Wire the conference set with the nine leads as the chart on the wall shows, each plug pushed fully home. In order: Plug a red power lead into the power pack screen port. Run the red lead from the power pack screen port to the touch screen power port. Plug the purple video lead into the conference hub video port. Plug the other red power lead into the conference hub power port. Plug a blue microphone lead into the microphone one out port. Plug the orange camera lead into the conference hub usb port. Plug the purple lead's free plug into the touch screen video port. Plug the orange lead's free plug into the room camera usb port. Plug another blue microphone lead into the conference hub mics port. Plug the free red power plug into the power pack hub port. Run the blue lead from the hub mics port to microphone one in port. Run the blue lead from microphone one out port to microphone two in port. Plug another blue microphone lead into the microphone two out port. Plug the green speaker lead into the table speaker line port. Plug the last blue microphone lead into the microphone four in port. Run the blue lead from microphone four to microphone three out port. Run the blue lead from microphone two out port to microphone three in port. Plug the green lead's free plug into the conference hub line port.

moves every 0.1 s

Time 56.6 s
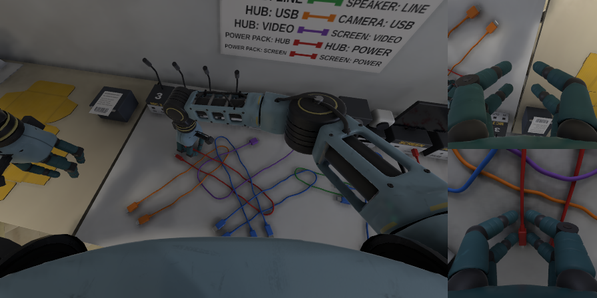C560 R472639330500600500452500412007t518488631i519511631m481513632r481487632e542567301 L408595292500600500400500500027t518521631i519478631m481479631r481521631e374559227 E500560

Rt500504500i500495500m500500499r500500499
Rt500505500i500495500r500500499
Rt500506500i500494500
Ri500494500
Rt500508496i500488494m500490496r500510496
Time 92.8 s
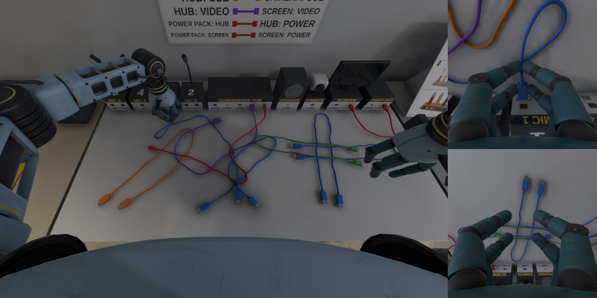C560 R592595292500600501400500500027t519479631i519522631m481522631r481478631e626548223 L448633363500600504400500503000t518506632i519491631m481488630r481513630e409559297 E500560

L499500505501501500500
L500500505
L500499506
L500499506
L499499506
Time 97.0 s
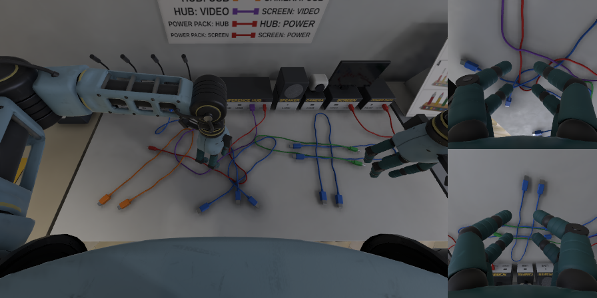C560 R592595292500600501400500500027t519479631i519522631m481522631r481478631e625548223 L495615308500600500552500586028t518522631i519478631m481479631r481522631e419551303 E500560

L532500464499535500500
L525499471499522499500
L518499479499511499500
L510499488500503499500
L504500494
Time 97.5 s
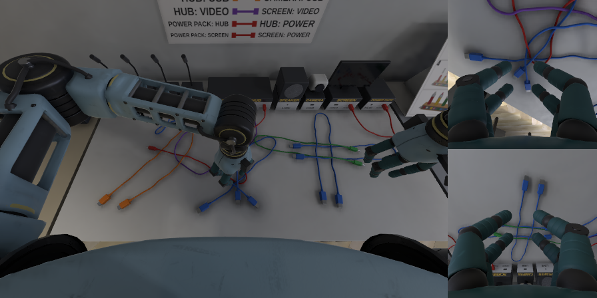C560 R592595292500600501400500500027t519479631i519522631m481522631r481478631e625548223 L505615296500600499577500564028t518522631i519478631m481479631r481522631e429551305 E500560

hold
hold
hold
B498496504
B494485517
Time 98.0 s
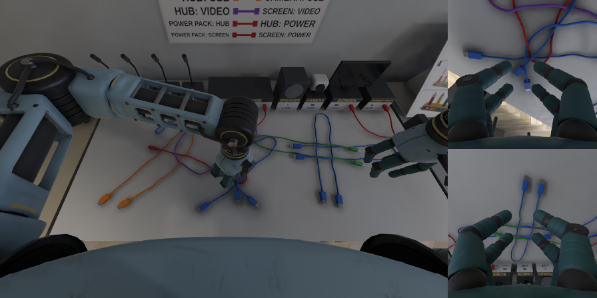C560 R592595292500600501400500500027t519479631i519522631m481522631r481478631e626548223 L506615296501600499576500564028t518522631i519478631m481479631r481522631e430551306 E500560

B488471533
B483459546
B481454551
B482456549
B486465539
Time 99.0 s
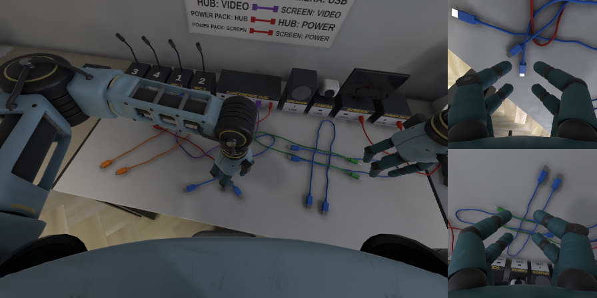C560 R592595292500600501400500500027t519479631i519522631m481522631r481478631e626548223 L506615296501600499576500565028t518522631i519478631m481479631r481522631e430551305 E500560

hold
hold
hold
hold
hold
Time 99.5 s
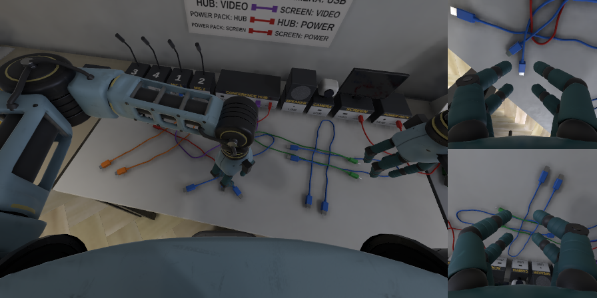C560 R592595292500600501400500500027t519479631i519522631m481522631r481478631e625548223 L506615296501600499576500564028t518522631i519478631m481479631r481522631e430551305 E500560

hold
hold
L508504488501501500500t500498499i500503499m500504499r500497499
L516511477501502500500t500493498i500512497m500512497r500488497
L525523465501503501500t500498500i500504499m500505499r500495499
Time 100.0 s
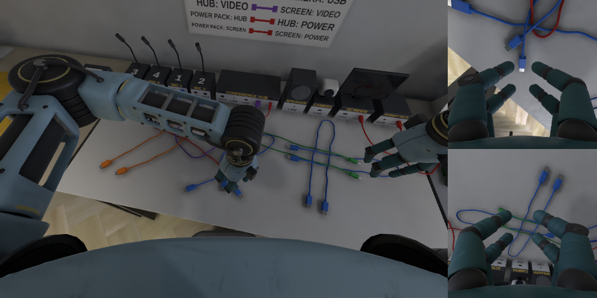C560 R592595292500600501400500500027t519479631i519522631m481522631r481478631e626548223 L509617292500600500577500563018t518518630i519484629m481485630r481516630e433552306 E500560

L529535461500504500500t500492498i500512496m500512496r500488496
L526547465500503500500t500502502i500495502m500494502r500505502
L519552473500502499500t500503501m500493502
L510544484
L502530493
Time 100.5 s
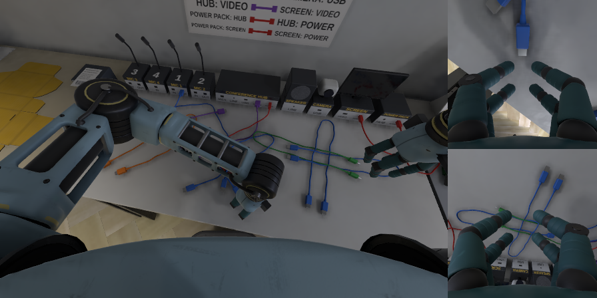C560 R592595292500600501400500500027t519479631i519522631m481522631r481478631e625548224 L518636280499600500579501561022t518520631i519481631m481481631r481519631e448562304 E500560

L496515502
L491506508
L487502515
L485500519
L482500521
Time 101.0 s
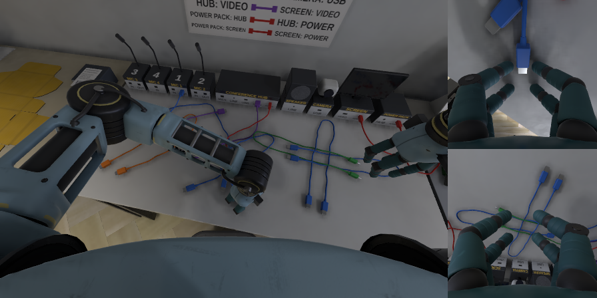C560 R592595292500600501400500500027t519479631i519522631m481522631r481478631e625548224 L514639285500600500579500561023t518520631i519481631m481481631r481519631e444563305 E500560

L481500522r500501500
L482500521
L484500520i500499500
L488500515
L491500510t500496500i500505500m500505500r500495500
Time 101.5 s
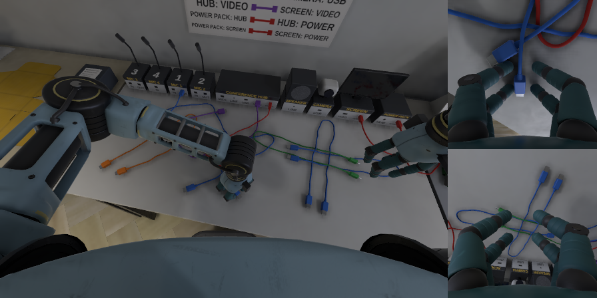C560 R592595292500600501400500500027t519479631i519522631m481522631r481478631e625548223 L508639294500600500579500561023t518520631i519480631m481481631r481520631e435561305 E500560

L495500505i500505500
Lt500496500i500505500m500505500r500495500
Lt500496500i500505500m500505500r500495500
Lt500496500i500505500m500505500r500495500
Lt500496500i500505500m500500499r500499500
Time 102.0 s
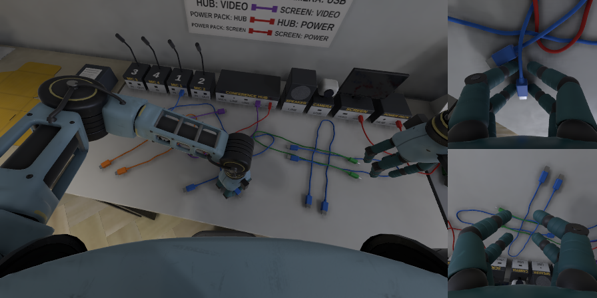C560 R592595292500600501400500500027t519479631i519522631m481522631r481478631e625548223 L507639295500600500579500561008t518513631i519488631m481485632r481515632e434561305 E500560

Lt500496500i500505500m500500499r500500499
Lt500496500i500505500
Lt500496500i500505500
Lt500496500i500505500
Lt500496500i500505500
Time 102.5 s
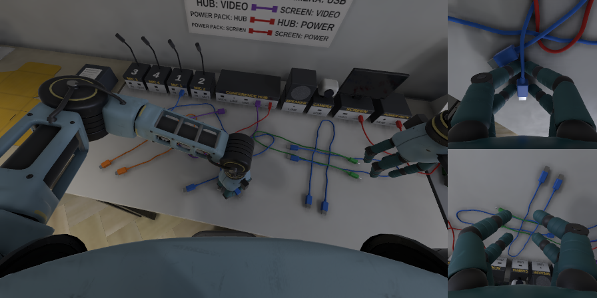C560 R592595292500600501400500500027t519479631i519522631m481522631r481478631e625548224 L507639295500600500579500561000t518508631i519493632m481485631r481516631e434561305 E500560

Lt500495500i500506500
Lt500494500i500507499
Lt500493499i500504499
Lt500490495i500514493m500511496r500489496
L499502499t500478486i500533478m500530484r500470484
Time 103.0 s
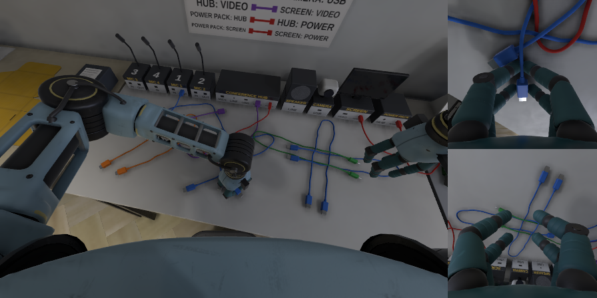C560 R592595292500600501400500500027t519479631i519522631m481522631r481478631e625548224 L507639295500600500579500561000t518506632i519494632m481486630r481514631e434561305 E500560

Lt500468476i500545460m500542469r500457469
Lt500467474i500547455m500544464r500455464
Lr500456464
L499499499
L499497499
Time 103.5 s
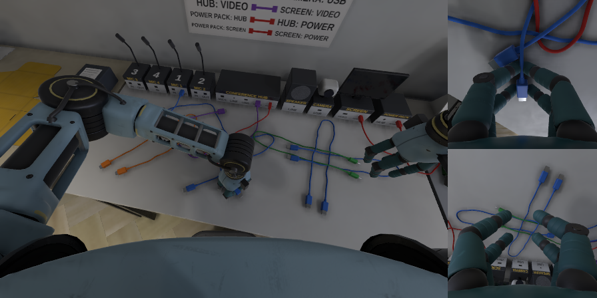C560 R592595292500600501400500500027t519479631i519522631m481522631r481478631e625548223 L507639295500600500579500561000t518504631i519495632m481487630r481512630e434561305 E500560

L500492499
L500485499
L499480499
L499477499
L499479499
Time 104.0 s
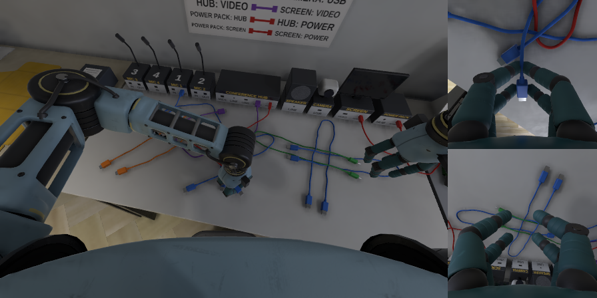C560 R592595292500600501400500500027t519479631i519522631m481522631r481478631e625548223 L507632294500600500579500561000t518504631i519495632m481487630r481512630e433558305 E500560

L499483500
L499490499
L499495499
hold
hold
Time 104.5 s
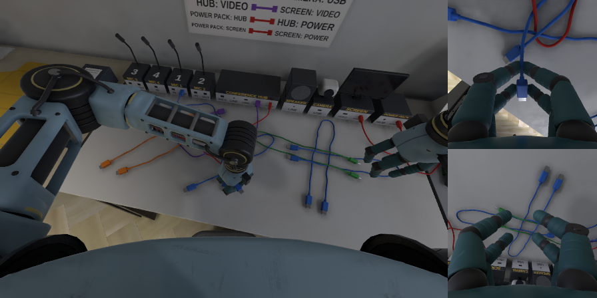C560 R592595292500600501400500500027t519479631i519522631m481522631r481478631e625548223 L507628294500600500579500561000t518504631i519495632m481487630r481512630e433556305 E500560

hold
L493499500500507500500
L486499501500514500500
L476499503500524500500
L468498504500532501500
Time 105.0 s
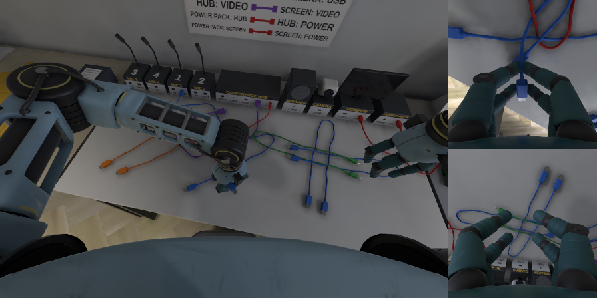C560 R592595292500600501400500500027t519479631i519522631m481522631r481478631e625548223 L502628295500600500589500545000t518504631i519495632m481487630r481512630e429555305 E500560

L461497505500539501500
L457497506500544500500
L454499506500546500500t500468476e458484487
L453501506500548500500
L453504506500548501500
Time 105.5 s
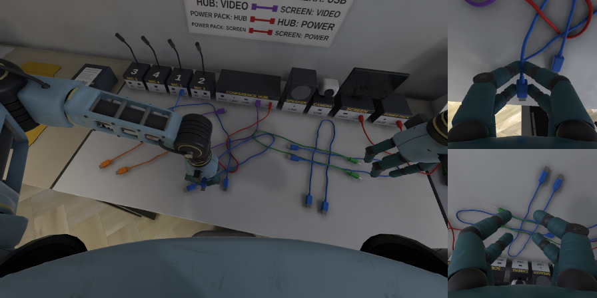C560 R592595292500600501400500500027t519479631i519522631m481522631r481478631e625548223 L483627298500600500598500480000t518504631i519494632m481487630r481512630e412549300 E500560

L454507506500548501500
L455512506500548501500
L458516505500547500500
L462519504500540500500
L468519504500531500500
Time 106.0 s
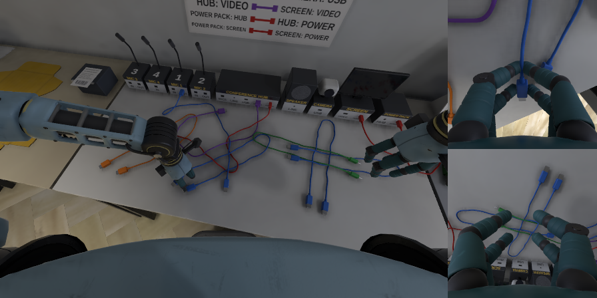C560 R592594292500600501400500500027t519479631i519522631m481522631r481478631e626548223 L465634301501600500565500424000t518504631i519495632m481487630r481512630e397548291 E500560

L476517503500519501500
L483514502
L490508500
hold
hold
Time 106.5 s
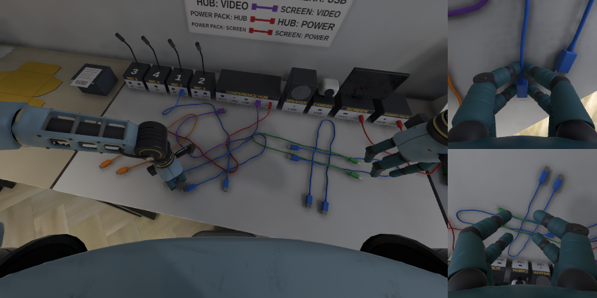C560 R592594292500600501400500500027t519479631i519522631m481522631r481478631e626548223 L460638302500600500555500416000t518504631i519494632m481487630r481512630e393549287 E500560

hold
hold
hold
hold
L500500500
hold
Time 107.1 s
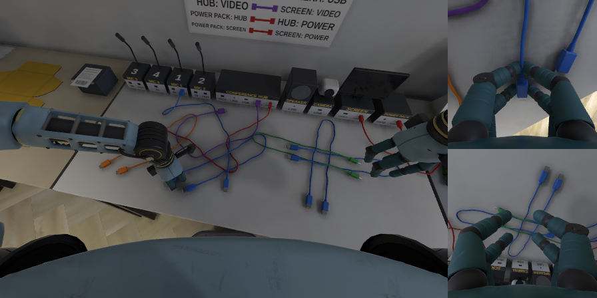C560 R592594292500600501400500500027t519479631i519522631m481522631r481478631e626548223 L460638302500600500555500417000t518504631i519494632m481487630r481512630e393549287 E500560

hold
hold
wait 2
Lt500469476i500546456m500543465r500457465
Lt500479485i500535472m500534477r500467477
Lt500502497i500506493m500509495r500491495
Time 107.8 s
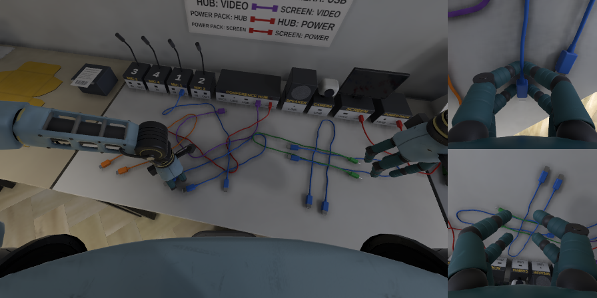C560 R592594292500600501400500500027t519479631i519522631m481522631r481478631e626548223 L460638302500600500555500417000t518505630i519495631m481487630r481513630e393550287 E500560

Lt500520500i500482499m500489500r500511500
Lt500522501i500477500m500486501r500514501
Li500476501m500485501r500515501
Lt500506501i500489501m500492501r500508501
Li500497500m500498500r500502500
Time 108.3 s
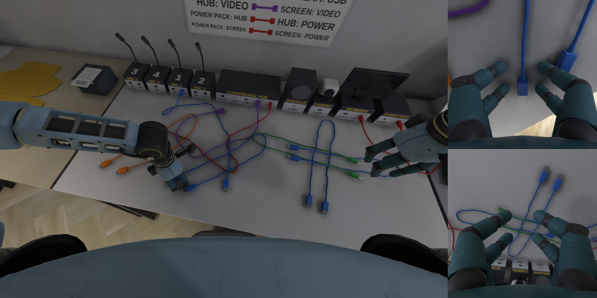C560 R592594292500600501400500500027t519479631i519522631m481522631r481478631e626548223 L460638302500600500555500417038t518527631i519472631m481473631r481527631e393550287 E500560

Li500501500
hold
hold
Li500501500
hold
L500499499
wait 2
L499498499
L499493499e498495499
L499486499501500499500e498490497
L500478499e495488495
